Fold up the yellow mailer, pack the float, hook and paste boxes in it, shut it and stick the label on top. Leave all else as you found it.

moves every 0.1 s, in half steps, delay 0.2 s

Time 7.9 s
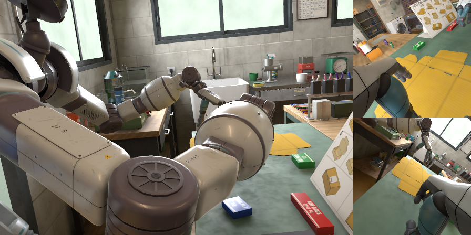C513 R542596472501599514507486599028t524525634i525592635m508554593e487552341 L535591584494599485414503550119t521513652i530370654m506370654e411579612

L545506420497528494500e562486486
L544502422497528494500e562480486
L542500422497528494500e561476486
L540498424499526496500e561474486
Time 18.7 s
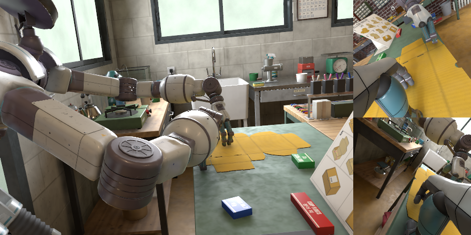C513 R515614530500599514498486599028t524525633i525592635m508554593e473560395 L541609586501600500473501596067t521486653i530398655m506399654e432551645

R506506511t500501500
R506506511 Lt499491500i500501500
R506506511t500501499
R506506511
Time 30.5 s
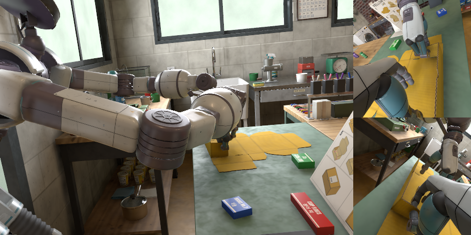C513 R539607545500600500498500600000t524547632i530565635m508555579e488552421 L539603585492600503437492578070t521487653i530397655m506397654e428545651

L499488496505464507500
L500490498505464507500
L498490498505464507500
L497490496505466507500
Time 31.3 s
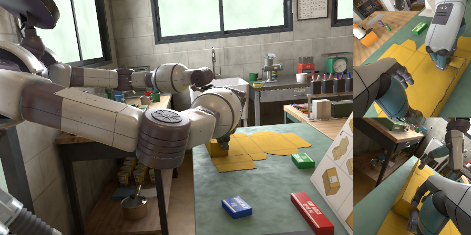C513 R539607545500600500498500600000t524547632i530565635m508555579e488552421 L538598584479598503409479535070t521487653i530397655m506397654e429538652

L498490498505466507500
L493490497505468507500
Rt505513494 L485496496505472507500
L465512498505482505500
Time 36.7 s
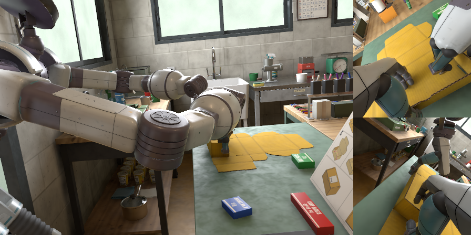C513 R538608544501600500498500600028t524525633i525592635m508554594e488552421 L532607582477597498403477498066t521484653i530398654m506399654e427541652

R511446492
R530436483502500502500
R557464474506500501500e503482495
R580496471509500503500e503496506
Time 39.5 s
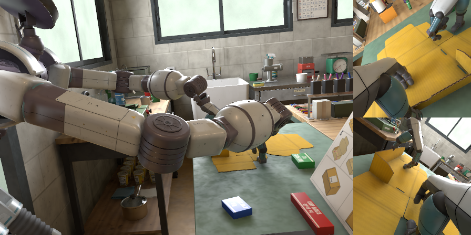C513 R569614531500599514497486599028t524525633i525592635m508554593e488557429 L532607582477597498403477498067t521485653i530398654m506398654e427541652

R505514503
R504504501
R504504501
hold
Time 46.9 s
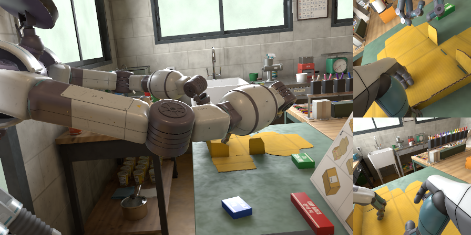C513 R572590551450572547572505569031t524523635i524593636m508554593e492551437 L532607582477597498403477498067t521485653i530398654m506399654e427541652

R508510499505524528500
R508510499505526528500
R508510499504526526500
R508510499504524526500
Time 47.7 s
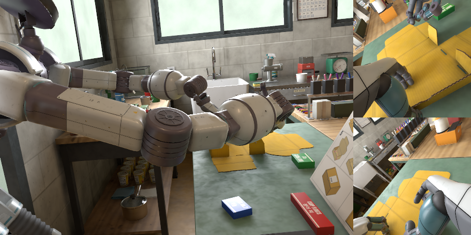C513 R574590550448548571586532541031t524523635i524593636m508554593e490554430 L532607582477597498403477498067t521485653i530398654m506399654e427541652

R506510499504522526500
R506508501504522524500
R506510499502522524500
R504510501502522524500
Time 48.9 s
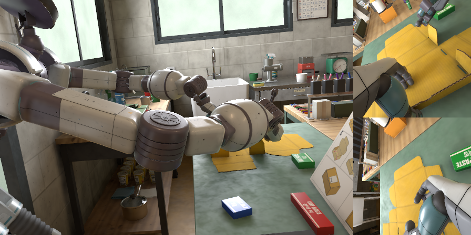C513 R576591550470520593571570508031t524523635i524593636m508554593e488553421 L532607582477597498403477498067t521485653i530398654m506399654e427541652

R492544499501508508500
R484556503501504506500
R483554509m500501503
hold
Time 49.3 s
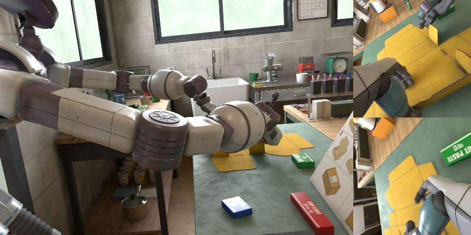C513 R575595549477517596566575502030t524523635i524593636m509553590e487553418 L532608582477597498403477498066t521486653i530400654m506399654e427541652

hold
Rm500502505
hold
Rm499502505
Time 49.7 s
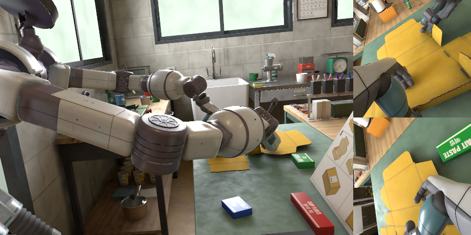C513 R574598549477517596565576502030t524523634i524593636m509554591e486554419 L531608582477597498403477498067t519488653i530402654m506400654e427541653

Rm499501504
hold
hold
hold
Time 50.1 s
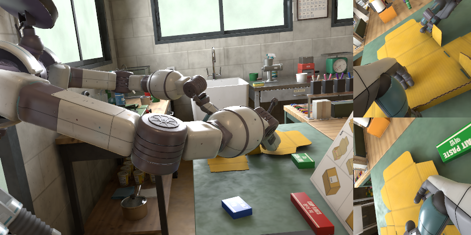C513 R574598549477517596565576502031t524523634i524593636m508555593e486554419 L531608582477597498403477498067t519488653i530402654m506400654e427541653

hold
hold
hold
hold
hold
Rm500500502
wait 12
Rm500500502
hold
hold
hold
hold
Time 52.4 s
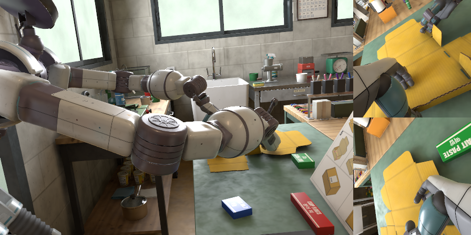C513 R574598549477517596565576502030t524523634i524593636m509554593e486554419 L531608582477597498403477499067t519489653i530402654m506400654e427541653

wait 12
Rm499501503
hold
R495518507500502502500
Rm500501502
hold
hold
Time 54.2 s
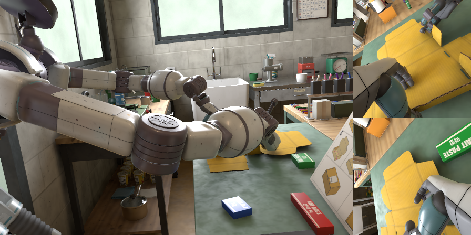C513 R574598549477517596565576502031t524523634i524593636m508554593e486554419 L531608582477597498403477499067t519489653i530402654m506400654e427541653

hold
hold
hold
hold
Rm500500502
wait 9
R509510503
R518502499
R511500490502510502500
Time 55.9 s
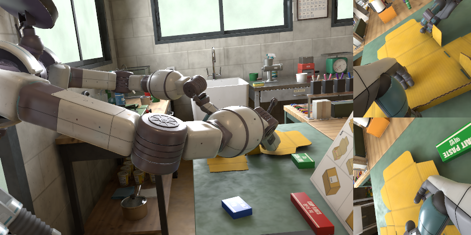C513 R574598549477518596565576502030t524523634i524593636m508554593e486554419 L531608582477597498403477499067t519489653i530402654m506400654e427541653

R495504481500516502500m500500499
R477516482500514500500
R472522492502508500500m500500499e490490465
R478526502500504502500e495496481
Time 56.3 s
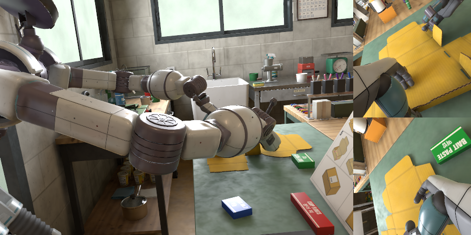C513 R574597547484517597564577497031t524523634i524593636m508555594e486553415 L531608582477597498403477499067t519489653i530402654m506400654e427541653

hold
Rm500501504
hold
R492522513m500501505
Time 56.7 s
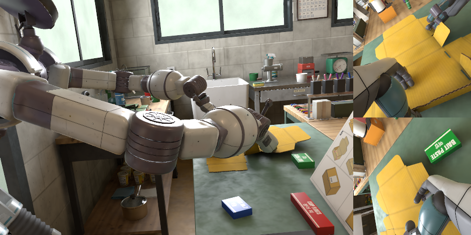C513 R572597545486518597565576495030t524523634i524593636m509554589e485550410 L531608582477597498403477498067t518489653i530403654m506400653e427541653

R503508518m500501506
R515492520
R520478513m499501505
R518470499
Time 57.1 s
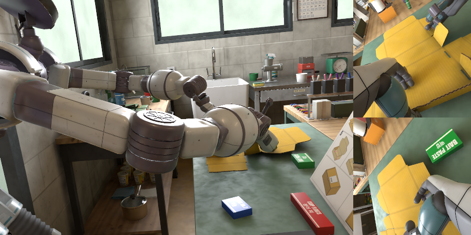C513 R573596546485518597564576496031t524523634i524593636m509554594e486550412 L531608582477597498403477498067t518489653i530402654m506400653e427541653

R513480494m500500499
Rm500500497
hold
R507508503
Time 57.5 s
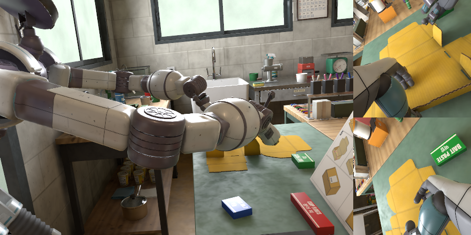C513 R574590546486517598564576496031t524523634i524593636m508555595e486548412 L531608582477597498403477498068t519489653i530402654m506400653e427541653

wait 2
R508508501
R508510499
hold
R506508501
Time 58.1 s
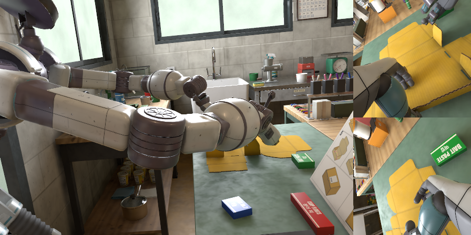C513 R575590546487517598564576496031t524523634i524593636m508555593e486548412 L531608582477597498403477498068t519489653i530402654m506400653e427541653

hold
hold
R498522488
R492538477500502500500e488506476
R489548480
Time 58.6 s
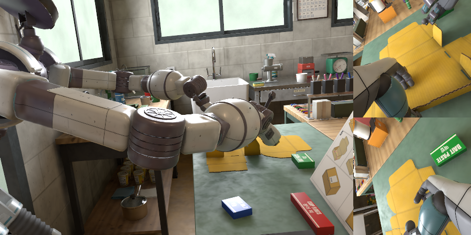C513 R575591545487517598564576496031t524523634i524593636m508555593e485549411 L531608582477597498403477499068t519489653i530402654m506400653e427541653

R488544498
R489534518
R495516529
R499506520
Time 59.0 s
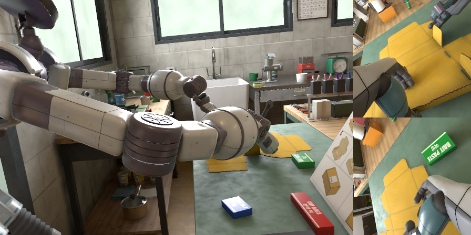C513 R571599543487517598565576495031t524523634i524593636m508555593e484552409 L531608582477597498403477498068t519489653i530402654m506400653e427541653

R503506508
hold
hold
R486500502499500494500
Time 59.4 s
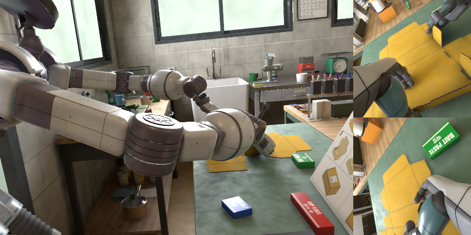C513 R570599546488517598565576495031t524523634i524593636m508555593e484551410 L531608582477597498403477498068t519489653i530402654m506400653e427541653

R468492503498500486500
R460486505498500478500
R458486505498500474500e492474467
R452490506497500472500e487490468
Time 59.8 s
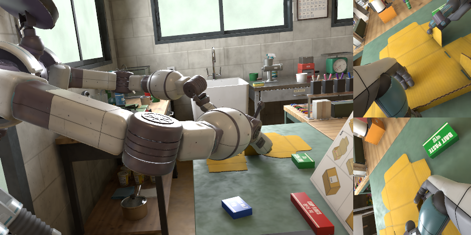C513 R565597546489518598570571495031t524523634i524595637m508555593e483548405 L531608582477597498403477498068t519489653i530403654m506400653e427541653

R449496508497500472500t500502499e475526470
R447504509499500470500t500505499e465558473
R449512508499500470500e456582479
R452522506499502470500e451594484
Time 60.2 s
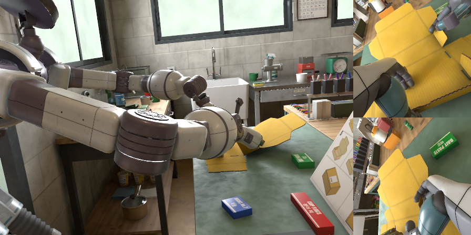C513 R556593547493522597585553494032t524524634i525597637m508555593e479551399 L531608582477597498403477499068t518490653i530403653m506401653e427541653

R458528505499502472500e448596490
R464534504500502474500e445594497
R470536505500502474500t499496501i498497499e443592501
R476540504502504475500t500499501i499494499m500500498e444588505
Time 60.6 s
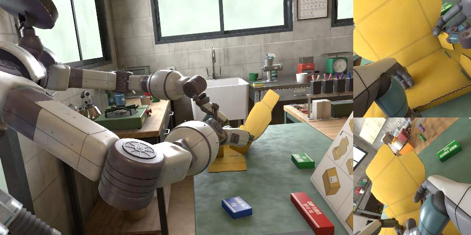C513 R547594548498526597595531494027t524528634i526596637m508555593e472564396 L531608582477597498403477499068t519490653i530403653m506400653e427541653

R482540501502504477500t500505499i499490497m501499496e447582509
R492534501502502488500t501512497i500486496e463554506
Rt501514495i500487495m500500496e481526505
Rt499497500i498504501m500500503
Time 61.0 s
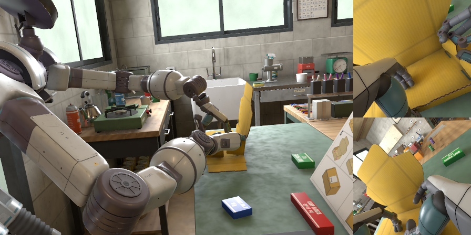C513 R540598548505527596600507493021t524530634i527586634m509554590e460582397 L531608582477597498403477499068t519489653i530402653m506400653e427541653

R508518501501502506500t498491502i497509504
Rt498489503i497511504
Rt499493501i498509502m499501504
Ri497508501
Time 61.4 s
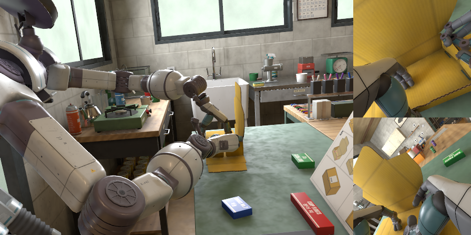C513 R540598548505526596600506493019t524530633i526584635m509554592e460582397 L531608582477597498403477499068t519489653i530402653m506400653e427541652

Ri497507501 L498542500
R510522498i498501500m501500500
Rt500504499i499495498m501500497
R508528499t500508498i500491497m500499496
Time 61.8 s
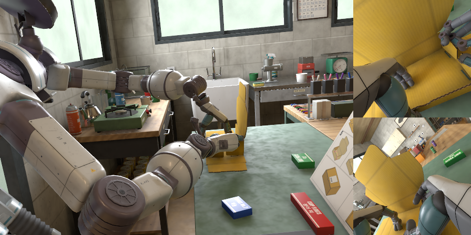C513 R540598549505526596600506493026t524525633i526589636m508555595e460582397 L531608582477597498403477499068t519489653i530402653m506400653e427541652

R506532499t501510498i501491497m500499496
R508534499i500497500m500500496
R508536501t499504500i499502501m500500496
R508536501t498500500i498504501m500500496
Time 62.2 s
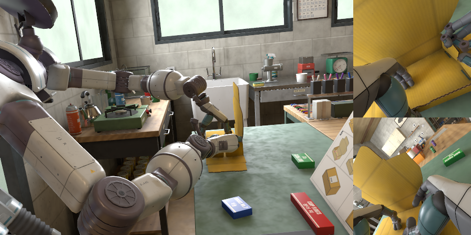C513 R539599548505526596600506493014t527532632i528579633m509554590e459583397 L531608582477597498403477498068t519489653i530402653m506400653e427541652

R508538499t497498501i498505502m500500496
R510540498t497497501i498505502m500500496
R510542498i497505502m500501498
Rt496497500i497505501m500500501
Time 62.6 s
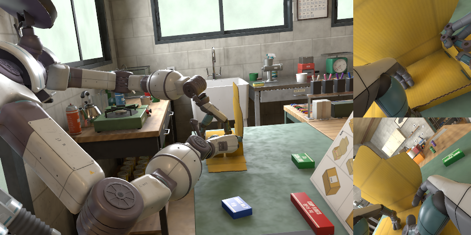C513 R539600548505526596600506493013t528534632i528580633m509554585e459584398 L531608582477597498403477498068t519489653i530402653m506400653e427541652

Ri497506501m500500503
Rm500500504
Rt496497501m500500504
Rm500500503
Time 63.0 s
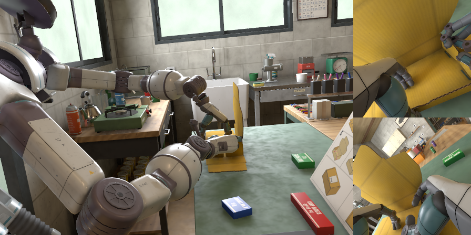C513 R539600548505527596600505493015t529533632i528581633m509554586e459584398 L531608582477597498403477498067t519488653i530402653m506399653e427541652

R514542500m500500502
R518542499m500500502
R520544499i497506502
R522544498t496497501
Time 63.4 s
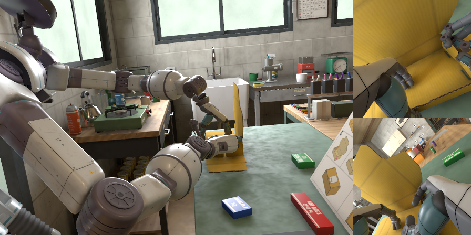C513 R539600548505527596600505493015t529532633i528581633m509554589e459584398 L531608582477597498403477498067t519488653i530402654m506399653e427541652

Rm500500501
Rt496499500 L500544502
hold
R516546497
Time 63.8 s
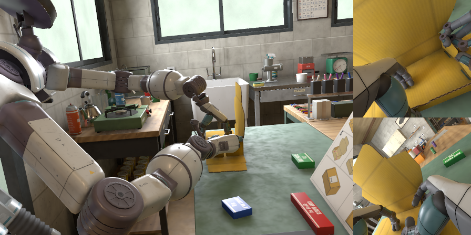C513 R540600548506527596600505493018t528529633i528581633m509554591e459584398 L531608582477597498403477498067t519487653i530401654m506399654e427541652

hold
hold
Rm500500501
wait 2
L498522502t502497500m500498501
L494498503t502499500i500494501m500497501
L493464505t501503500i500495500m500496500
L496434511t501498500i500503500m500502500
R512544496 L502432534498502502500t501494500i500508500m500507500e487462518
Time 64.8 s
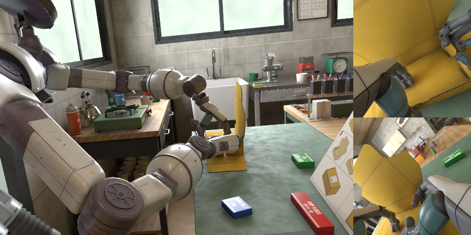C513 R540600548506527596600505493018t528529633i529581633m509554591e459584398 L529607582474597499403474498068t521485653i530396654m506397654e427541652

R512542496 L510456561496504499500t500490500i500511500m500510500
L518484570486506490500t500496500i500505500m500506500
L525500563479510481500t500497500i500505500m500505500
L526508557476512478500t500498500i500504500m500504500
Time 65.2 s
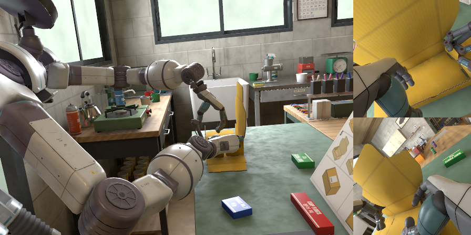C513 R541600549506527596600504493019t528529633i529581633m509554591e459584398 L529593591474597498403474500055t521480653i530405654m506404654e421535658

L525510555476512476500t500497500
L526512557476512476500t500499500i500501500m500501500
L526512557476512476500t501491499i500505499m500503499e449516521
L526512557476512476500t500498500i500500501m500501500
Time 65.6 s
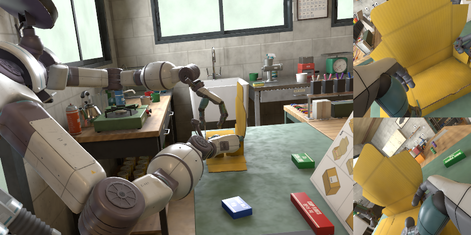C513 R541600549506527596600504493019t528529633i529581633m509554592e459584398 L533593602490598482401492512049t521477653i530409654m506408654e409539664

L526512557475512474500t500496500i500503500m500502500
L526514557476512476500t499503501i500498501m500499501
L528516556476512476500i500498500
L535518551478510477500t500502500i500498500m500499500
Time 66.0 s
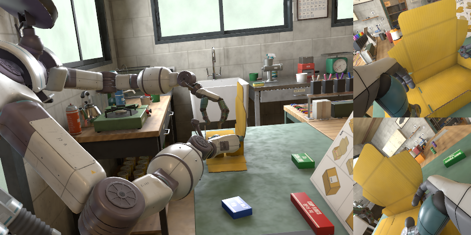C513 R541600549506527596600504493019t528529633i529581633m509554592e459584398 L537593611503595468403510520043t522473653i530410655m506410654e402542666

L544520543481508481500
L565526528486506488500e547544464
L583536511493504493500e573534453
L579542487e571524454
